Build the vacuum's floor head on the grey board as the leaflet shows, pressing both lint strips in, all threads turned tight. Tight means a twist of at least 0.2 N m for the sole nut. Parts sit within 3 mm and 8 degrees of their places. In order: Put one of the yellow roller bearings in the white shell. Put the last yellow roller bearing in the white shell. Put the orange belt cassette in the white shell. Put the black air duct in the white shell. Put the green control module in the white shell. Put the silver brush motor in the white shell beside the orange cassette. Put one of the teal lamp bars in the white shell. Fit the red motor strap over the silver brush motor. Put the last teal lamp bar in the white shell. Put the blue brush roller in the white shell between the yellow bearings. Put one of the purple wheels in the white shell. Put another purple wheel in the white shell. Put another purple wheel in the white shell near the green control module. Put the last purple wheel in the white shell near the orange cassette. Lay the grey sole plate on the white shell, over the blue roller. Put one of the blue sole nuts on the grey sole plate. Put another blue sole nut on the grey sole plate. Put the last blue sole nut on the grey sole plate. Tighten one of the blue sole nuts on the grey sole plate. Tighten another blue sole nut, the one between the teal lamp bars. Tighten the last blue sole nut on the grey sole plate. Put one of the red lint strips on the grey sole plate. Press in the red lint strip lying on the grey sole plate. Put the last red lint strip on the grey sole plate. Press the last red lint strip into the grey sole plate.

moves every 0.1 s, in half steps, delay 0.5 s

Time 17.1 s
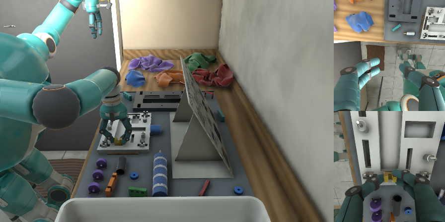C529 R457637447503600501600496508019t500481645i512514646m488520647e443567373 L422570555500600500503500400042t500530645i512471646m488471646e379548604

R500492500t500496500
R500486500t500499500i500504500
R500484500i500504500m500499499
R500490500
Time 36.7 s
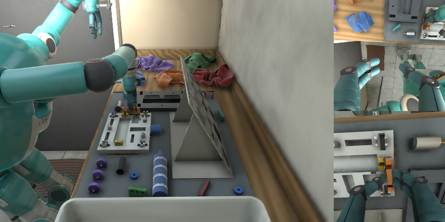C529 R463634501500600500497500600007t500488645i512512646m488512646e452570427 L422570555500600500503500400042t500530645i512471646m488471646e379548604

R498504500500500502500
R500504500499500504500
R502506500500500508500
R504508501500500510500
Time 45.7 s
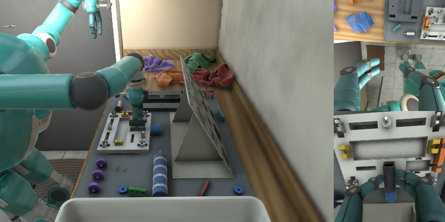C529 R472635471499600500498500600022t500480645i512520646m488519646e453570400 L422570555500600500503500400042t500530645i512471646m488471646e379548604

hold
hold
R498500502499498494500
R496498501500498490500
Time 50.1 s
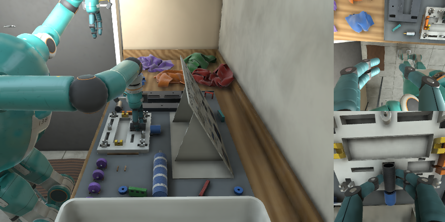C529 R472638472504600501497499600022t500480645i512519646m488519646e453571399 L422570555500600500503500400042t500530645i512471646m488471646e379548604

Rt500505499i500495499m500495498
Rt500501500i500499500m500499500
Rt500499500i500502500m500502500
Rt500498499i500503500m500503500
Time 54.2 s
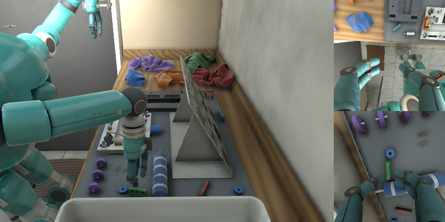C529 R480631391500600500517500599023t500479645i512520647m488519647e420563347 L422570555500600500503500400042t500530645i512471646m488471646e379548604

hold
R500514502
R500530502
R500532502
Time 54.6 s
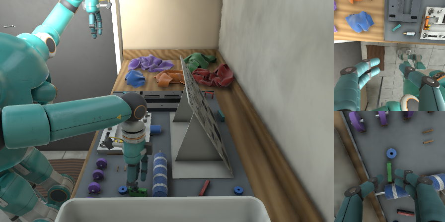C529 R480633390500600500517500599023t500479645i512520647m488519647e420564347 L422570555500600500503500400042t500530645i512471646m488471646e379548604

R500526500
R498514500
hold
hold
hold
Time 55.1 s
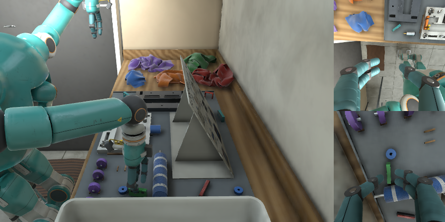C529 R480636390500600500517500599023t500479645i512520647m488519647e421565347 L422570555500600500503500400042t500530645i512471646m488471646e379548604

Rt500505500i500495500m500495500
hold
Rt500505500i500495500m500495500
Rt500505500i500495500m500495500
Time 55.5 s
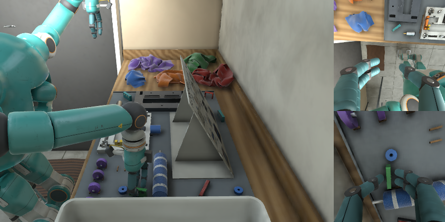C529 R480640390500600500517500599023t500479645i512520647m488519647e421566347 L422570555500600500503500400042t500530645i512471646m488471646e379548604

Rt500505500i500495500m500495500
Rt500505500i500495500m500495500
Rt500500501i500495500m500498500
Rt500503499i500498499m500498499
Rt500508496i500495497m500495497
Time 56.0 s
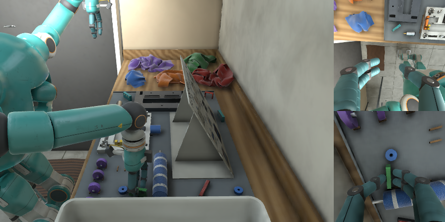C529 R480640390500600500517500599013t500484645i512515647m488514647e421566347 L422570555500600500503500400042t500530645i512471646m488471646e379548604

Rt500513494i500493496m500491496
Rt500513494i500491496m500490496
hold
hold
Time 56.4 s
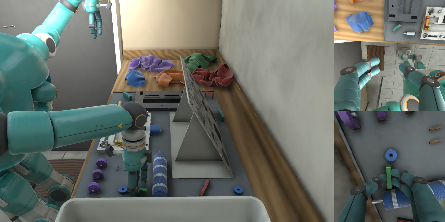C529 R480640390500600500517500599008t500486646i512511647m488511647e421566347 L422570555500600500503500400042t500530645i512471646m488471646e379548604

R502480502500496500500
R500458508500488500500
R495444534500468500500
R490442563500446500500e521476519
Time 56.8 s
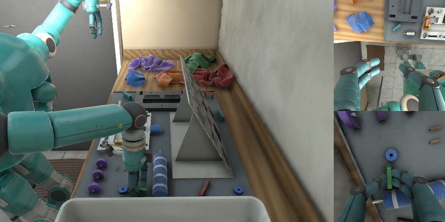C529 R480640390500600500517500599005t500488645i512511646m488510646e421566347 L422570555500600500503500400042t500530645i512471646m488471646e379548604

R486456591500430502500
R485474607500420502500
R484488613500416500500
R483496615500414500500
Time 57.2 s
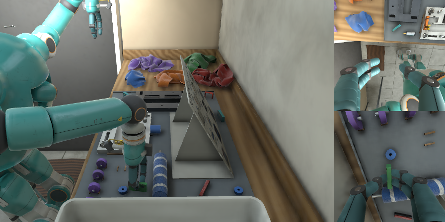C529 R480634392500600500510500600005t500488645i512511646m488510646e421565347 L422570555500600500503500400042t500530645i512471646m488471646e379548604

R483500615502414500500e557502566
R484502613502416500500e555504569
R485504609502420500500e552510573
R485508599500426502500
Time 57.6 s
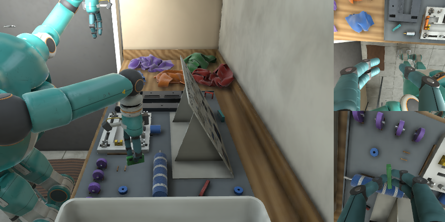C529 R476625412500600500456500590005t500488645i512511646m488510646e427562353 L422570555500600500503500400042t500530645i512471646m488471646e379548604

R488510583500436500500
R490518565502450500500
R493524541502468500500
R496528520500484500500
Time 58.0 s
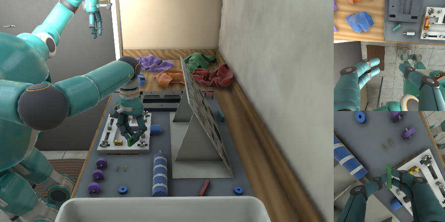C529 R472626437500600500411500545005t500488645i512511646m488510646e439563367 L422570555500600500503500400042t500530645i512471646m488471646e379548604

R499524506500494498500
R500516500
R500510500
R500506500
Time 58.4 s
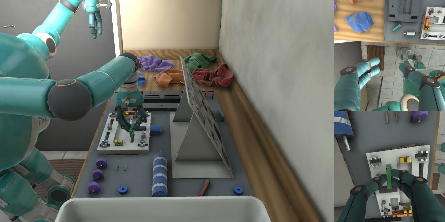C529 R469629454499600500400499503005t500488645i512511646m488510646e447567382 L422570555500600500503500400042t500530645i512471646m488471646e379548604

hold
R500502500
hold
hold
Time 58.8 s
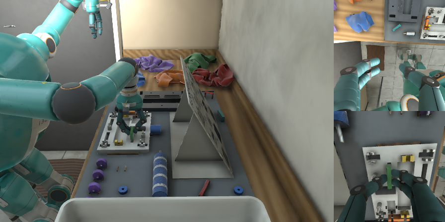C529 R469633456500600500400500498005t500488645i512511646m488510646e449570384 L422570555500600500503500400042t500530645i512471646m488471646e379548604

hold
R500502498509498508500
R501504496514496513500
R501506496512496509500
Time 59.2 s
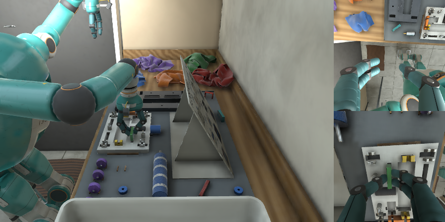C529 R469634456500600500400500498005t500488645i512511646m488510646e449570384 L422570555500600500503500400042t500530645i512471646m488471646e379548604

R498508498507498504500
R498506498
R501504496
R500502498498500500500
R500504500494500499500
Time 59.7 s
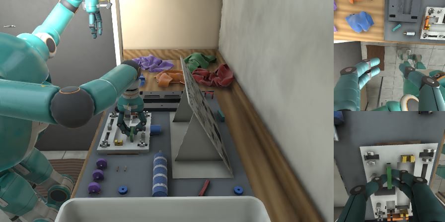C529 R469634456495600506400495497005t500488645i512511646m488510646e448572382 L422570555500600500503500400042t500530645i512471646m488471646e379548604

R499506504490500500500
R499508506488500499500e511490527
R501504504490500500500
hold
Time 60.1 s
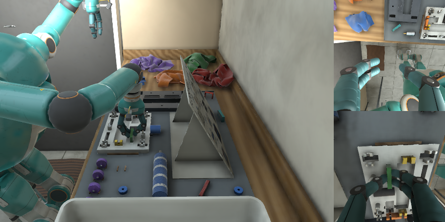C529 R469636455493599509400494495005t500488645i512511646m488510646e447573380 L422570555500600500503500400042t500530645i512471646m488471646e379548604

hold
hold
R500506500t500506497i500495498m500495498
R500510500t500499500i500499500m500499500
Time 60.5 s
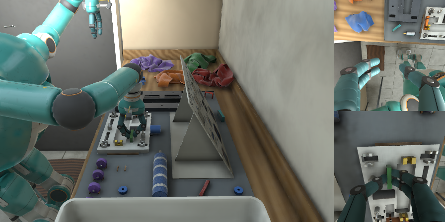C529 R468637455494600502400494496005t500488645i512511646m488510646e449572383 L422570555500600500503500400042t500530645i512471646m488471646e379548604

R498508500t500498500i500502500m500502500
R500504500t500498500i500503500m500503500
Rt500498500i500504500m500504500
hold
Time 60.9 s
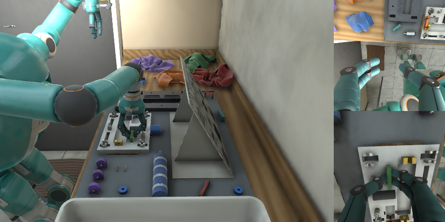C529 R469637456494600500400494496005t500488645i512511646m488510646e449572385 L422570555500600500503500400042t500530645i512471646m488471646e379548604

Rt500497500
Rt500497500
Rt500497500
L502500500500498500500
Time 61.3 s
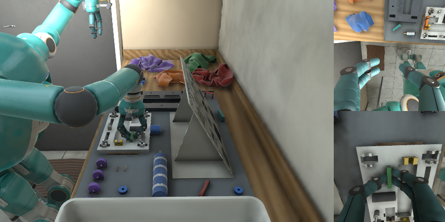C529 R469639456494600500400494496010t500486645i512513646m488513646e449573385 L422570555500600500503500400042t500530645i512471646m488471646e379548604

L504504501500496500500
L506508501498490500500
Rt500499501 L510514500496486499500
L513518499496482499500
L516522499496476501500
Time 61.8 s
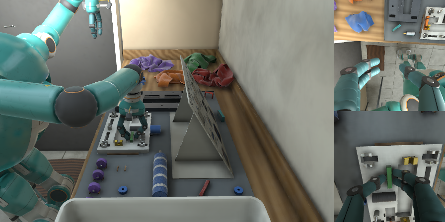C529 R469639456494600500400494496014t500484645i512515646m488515647e449573385 L422570555500600500503500400042t500530645i512471646m488471646e379548604

L518526500496472501500e511520504
L523530497496468501500e517524506
L526534493494466501500e515524505
L526538491493464503500e518524504
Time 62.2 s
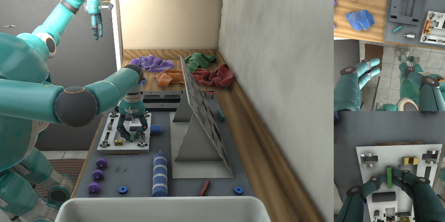C529 R469639456494600500400494496015t500483645i512515646m488515647e449573385 L423572555501600499511498401042t500530645i512471646m488471646e379549605

L527542487493464503500e524526501
L529542482495462503500e528528502
L529546478495460505500e531526499
L530548474495460505500e534524495
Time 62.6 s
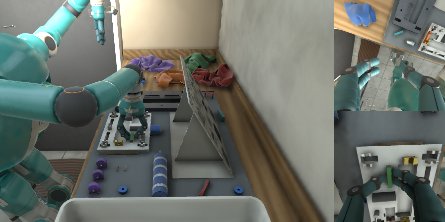C529 R469638456494600500400494496015t500483645i512515646m488515647e449573385 L428578555500600495533495406042t500530645i512471646m488471646e382553606

L527548469497460505500e536526495
L526548465497462505500e537518492
Rt500500501 L525548460499462506500e537516492
Rt500500501 L521548458501462504500e539514488
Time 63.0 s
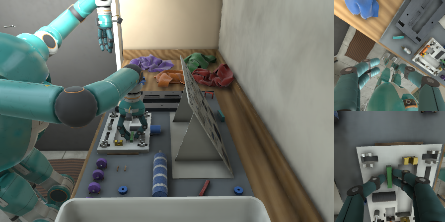C529 R469638456494600500400494496015t500483645i512515646m488515647e449573385 L434588552500600491559493419042t500530645i512471646m488471646e386558607

Rt500500501 L518546457501466504500e540510484
Rt500500499 L516542456501468504500e540506484
L513540458503468505500e541500480
L508540461505470503500e539500480
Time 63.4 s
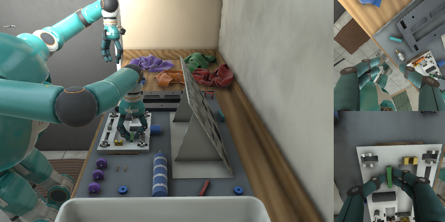C529 R469638456494600500400494496015t500483645i512515646m488515647e449573385 L440598545498599488580494440042t500530645i512471646m488471646e394564606

L506536462506472501500e535496481
Rt500500501 L503534466506474501500e533494480
L500530469506478501500e529488482
Rt500499501m500501500 L500528473506480499500e527488481
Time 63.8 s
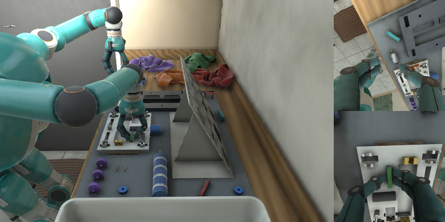C529 R469638456494600500400494496015t500484645i512515646m488515647e449573385 L444608535498599489593498463042t500530645i512471646m488471646e404566603

L501522478504482499500e522490482
L498522483504484499500e520494482
L499518485504486499500e518490483
L498514489504488499500e513488488
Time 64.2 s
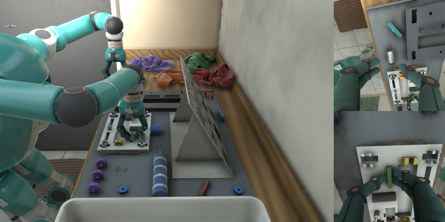C529 R469639456494600500400494496014t500484645i512515646m488515647e449573385 L446617527498600494599501483042t500530645i512471646m488471646e412566598

L500510492502492498500e511492488
Rt500499500 L499508496502494498500e508498491
L498504498e503496497
hold
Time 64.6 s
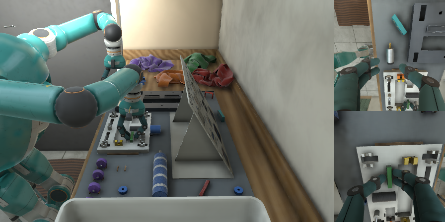C529 R469638456494600500400494496015t500484645i512515646m488516647e449573385 L446622523499600498600501496042t500530645i512471646m488471646e418564594

hold
hold
hold
R500478500500504500500t500495501i500505500m500504500 L502494500t500499500
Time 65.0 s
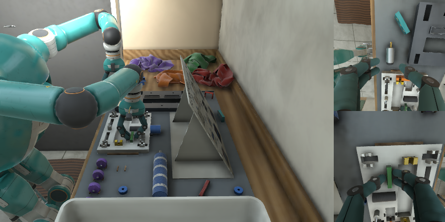C529 R469638456494600500400494496015t500484645i512515646m488516647e449573385 L446624521500600500600500502042t500530645i512471646m488471646e420562592

R501450496500514500500t500484501i500513500m500513500
R501422486500536498500t500480500i500520500m500519500 L500516500
R502408472500558498500m500516500 L498540500
R506414452500576500500e474446460 L498542500
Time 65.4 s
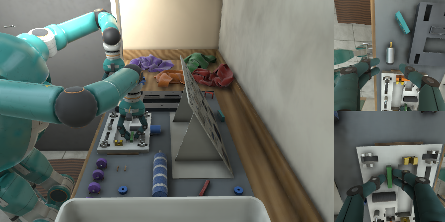C529 R469638456494600500400494496015t500483645i512515646m488516647e449573385 L446624521500600500600500502042t500530645i512471646m488471646e420562592

R508432434500586500500t500498500e464450447 L500534500
R509454422498588500500 L500524500
R509472420498590500500 L500514500
R509484420498590500500 L500508500
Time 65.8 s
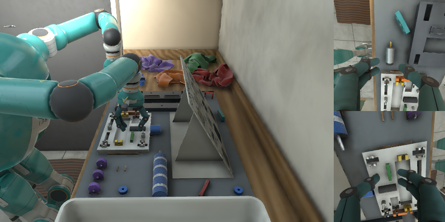C529 R469626454495600502401495515045t500467646i512530647m488530647e448568383 L446626521500600500600500502041t500529645i512471646m488471646e420562592

R509492420496590499500 L500506500
R509498420496590499500e456486456 L500504500
R509502418498590500500
R509502418498590500500
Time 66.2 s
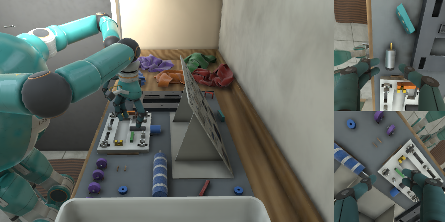C529 R471613439497600504430495571056t500463646i512536647m488536647e441558371 L446632521500600500600500502041t500529645i512471646m488471646e421566592

R509502420498588502500
R509504422498586502500
R510508426498582502500
R507510438498570502500e473494482
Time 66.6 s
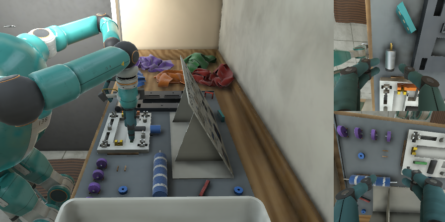C529 R473611421500600503492497600056t500463646i512536646m488536647e432556360 L446634521500600500600500502041t500529645i512471646m488471646e421566592

R507514450498556502500
R506516464498542500500
R503518476498530500500
R501512488498516500500
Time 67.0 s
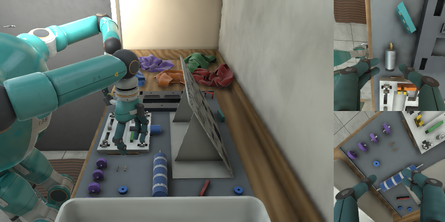C529 R476612404501600502555498583056t500463646i512536646m488536647e423555351 L446634521500600500600500502041t500529645i512471646m488471646e421566592

hold
hold
hold
L503520497
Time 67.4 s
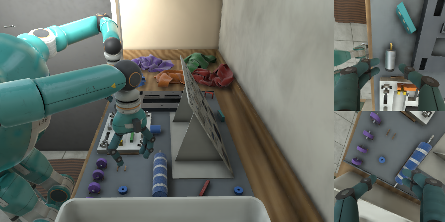C529 R477615394500600500583500556056t500463646i512536646m488536647e419555348 L446634521500600500600500502041t500529645i512471646m488471646e421567592

R500500500 L503538495500502500500
L503540497
L502532498t500501500
L500518500
L500506500
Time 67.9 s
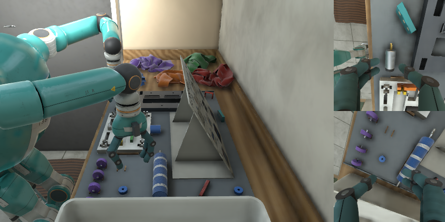C529 R478616393500600500585500552056t500463646i512536646m488536647e418556348 L446634521500600500600500502041t500529645i512471646m488471646e421566592

hold
hold
Lt500496500i500504500m500504500
Lt500488500i500511500m500511500
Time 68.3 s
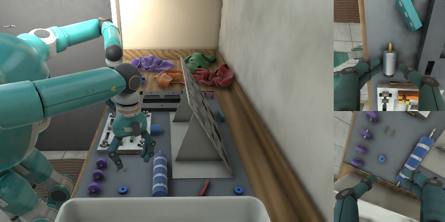C529 R478616393500600500585500552056t500463646i512536646m488536647e418556348 L447641520500600500600500501041t500529645i512471646m488471646e423571591

Lt500488500i500511500m500511500
Lt500490500i500511500m500511500
Lt500497498i500502499m500502499
Lt500492497i500505498m500505498
L500502500t500487494i500509496m500508496
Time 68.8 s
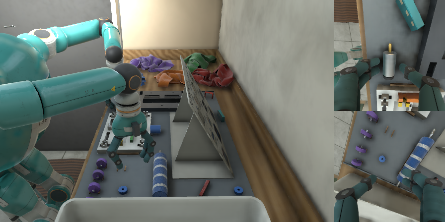C529 R478616393500600500585500552056t500463646i512536646m488536647e418556348 L447642520500600500600500502041t500529645i512472646m488472646e423571591

hold
Lt500487495i500510497m500510497
hold
Lt500488496
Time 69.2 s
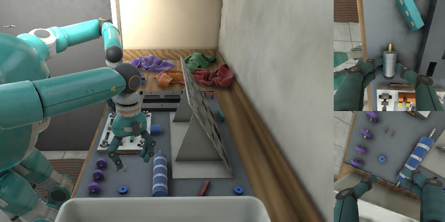C529 R477616393500600500585500552056t500463646i512536646m488536647e418556348 L446642520500600500600500502024t500521646i512480647m488480647e423571591

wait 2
L500480498
L503458495
L518442475e519474478
L535438452e540474457
L550454429
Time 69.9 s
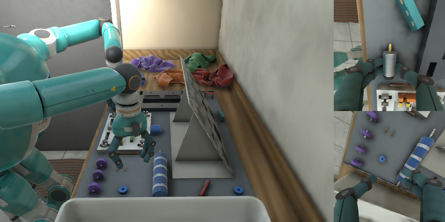C529 R478616393500600500585500552056t500463646i512536646m488536647e418556348 L447642520500600500600500502022t500520645i512480646m488480646e423571591

L559478415
L560494413
L556504420
L547512432
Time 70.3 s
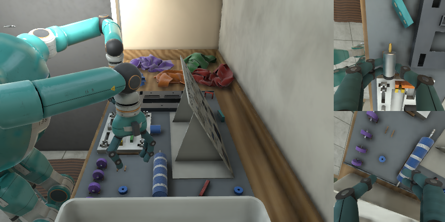C529 R477616393500600499585500552056t500463646i512536646m488536647e418556348 L449633516500600500600500502022t500520645i512480646m488480646e425568589

L536518448500498498500
L523524470
L511528488
L503524497
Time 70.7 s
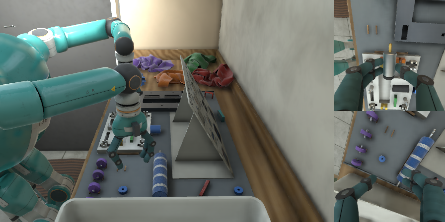C529 R478616393500600499585500552056t500463646i512536646m488536647e418556348 L462628499500600500600500502022t500520645i512480646m488480646e438568573

L498516500
L500508500
L500506500
hold
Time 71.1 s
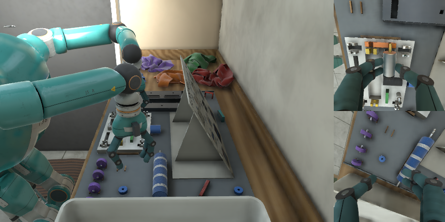C529 R478616393500600500585500552056t500463646i512536646m488536647e418556348 L469633489500600501600500502022t500520645i512480646m488480646e445571561

hold
L500500500
hold
hold
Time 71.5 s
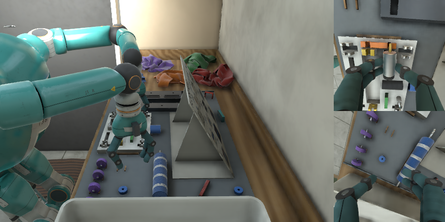C529 R478616393500600500585500552056t500463646i512536646m488536647e418556348 L469636489500600500600500503022t500520645i512480646m488480646e445573560

L498498500496502499500
L496498499492502500500
L498502500
L500504502496500501500
L500504502498500500500
L499502504
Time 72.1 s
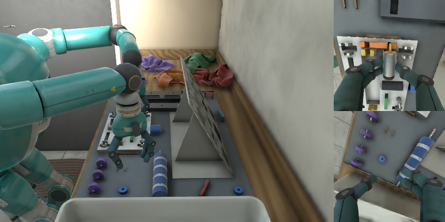C529 R478616393500600500585500552056t500463646i512536646m488536647e418556348 L469637489500600500600500502022t500520645i512480646m488480646e445574560

L500504502502500500500
L500504500504500501500e504492491
L500506498508500500500
L500508498508500500500
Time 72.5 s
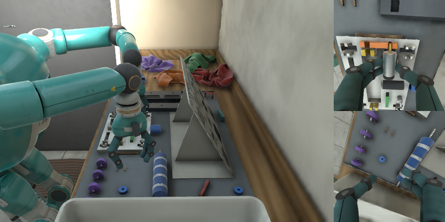C529 R478616393500600500585500552056t500463646i512536646m488536647e418556348 L469637489500600496600500502022t500520645i512480646m488480646e444575563

L500508498506500499500
hold
hold
hold
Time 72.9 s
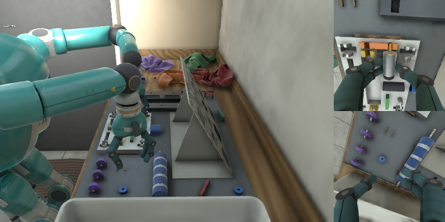C529 R478616393500600500585500552056t500463646i512536646m488536647e418556348 L469638489500600498600500502022t500520645i512480646m488480646e445574562

L500500500
L500498498498500502500
L500498502484500501500
L499498506469500500500
